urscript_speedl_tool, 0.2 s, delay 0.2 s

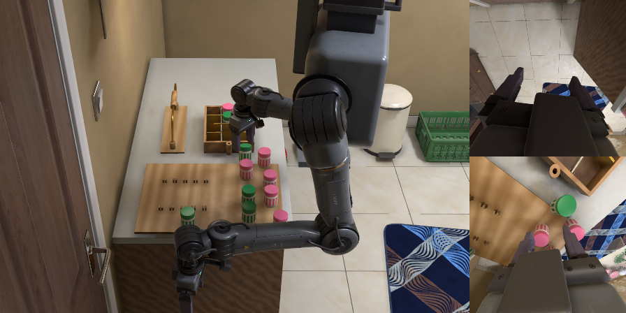R 37 1278 1701, 0 100 0, 69 0 72, 59. L -103 1281 1028, 0 100 0, 21 0 98, 94. Base. Camera 2253, 0 62 79, 100 -1 0

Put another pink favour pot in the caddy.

speedl(in_tool([-0.043, -0.029, 0.043, 0.00, 0.00, 0.00]), a=5) # right
rq_move(95) # right
speedl(in_tool([0.000, 0.000, 0.000, 0.00, 0.00, 0.00]), a=5) # left
rq_move(0) # left
set_base([0.000, 0.000, 0.00])
